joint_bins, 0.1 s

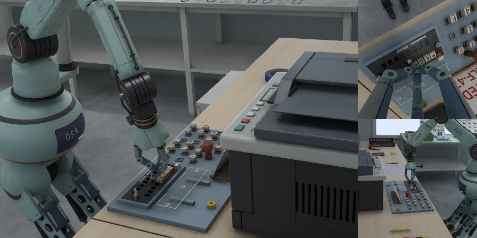R joints 21 39 102 23 39 -72, 446 -130 80, -1 21 -98, 84 52 11, 7, tips 0 -12 147, 10 6 147, -10 5 147. Torso joints 272. Base. Camera 1126 -1231 811, -44 80 -42, 89 44 -9

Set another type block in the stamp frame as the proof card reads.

124 131 120 117 139 124 53 128 128 128 128 128 128 128 128 128 128 128 128 128
